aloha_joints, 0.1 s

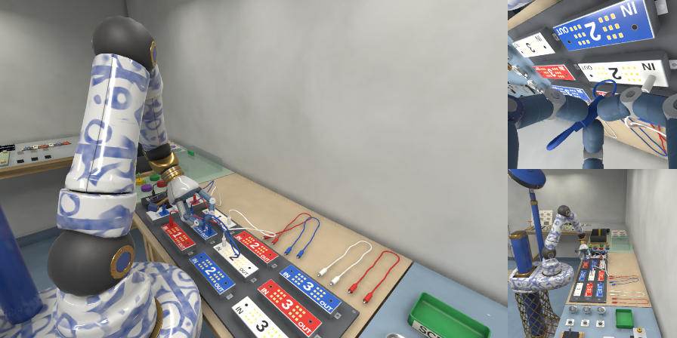R joints -34 23 22 124 -40 72 48, 321 133 138, 17 -65 -74, 84 49 -23, 11, tips 0 -13 132, 12 6 131, -11 7 132. Torso joints 570. Base. Camera 42 -385 538, 62 69 -37, 75 -66 1
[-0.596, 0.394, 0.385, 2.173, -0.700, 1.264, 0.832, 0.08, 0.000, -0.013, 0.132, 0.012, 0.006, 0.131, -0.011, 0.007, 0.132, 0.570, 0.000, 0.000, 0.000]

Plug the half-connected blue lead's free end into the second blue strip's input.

[-0.638, 0.511, 0.380, 2.201, -0.729, 1.230, 0.888, 0.00, 0.000, -0.009, 0.129, 0.013, 0.006, 0.131, -0.006, 0.001, 0.127, 0.570, 0.000, 0.000, 0.000]
